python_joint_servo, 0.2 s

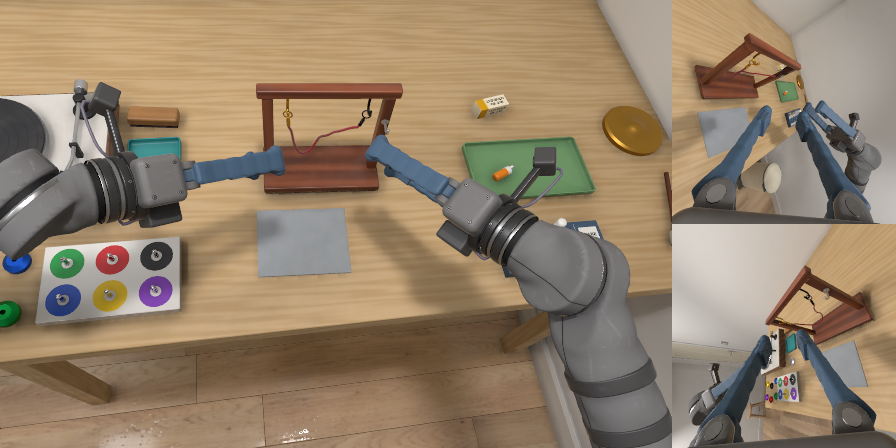R joints 35 47 -29 107 -108 50 20, 629 -152 242, 58 76 -31, 26 -53 -81, 40. L joints 55 42 -62 122 -157 53 74, 579 3 241, 64 -66 -39, -21 -64 74, 40. Camera 254 -109 750, 47 1 -88, 20 -97 10
right.servo_j([0.603, 0.824, -0.512, 1.870, -1.889, 0.868, 0.351])
right.gripper.move(0.040)
left.servo_j([0.957, 0.727, -1.076, 2.128, -2.741, 0.929, 1.290])
left.gripper.move(0.040)

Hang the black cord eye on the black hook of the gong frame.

right.servo_j([0.601, 0.826, -0.510, 1.870, -1.878, 0.871, 0.343])
left.servo_j([0.957, 0.727, -1.077, 2.128, -2.743, 0.931, 1.291])
